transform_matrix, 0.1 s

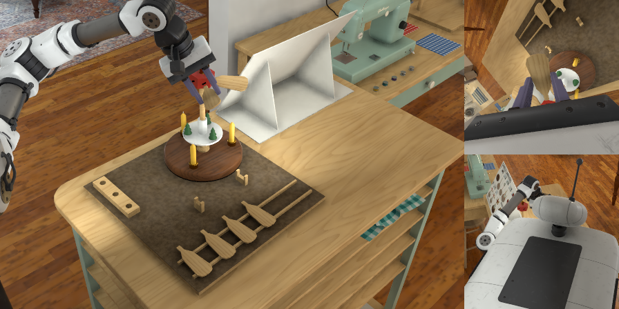R 696 234 272, 45 -4 -89, -89 -13 -44, 34. Base. Camera 594 -786 947, 12 76 -64, 99 -14 2
matrix: 0.098 -0.889 0.447 0.696 -0.991 -0.129 -0.038 0.234 0.091 -0.439 -0.894 0.272; gripper: 0.034
base: 0.000 0.000 0.000

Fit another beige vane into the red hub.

matrix: 0.098 -0.888 0.449 0.695 -0.992 -0.124 -0.030 0.242 0.082 -0.442 -0.893 0.272; gripper: 0.024
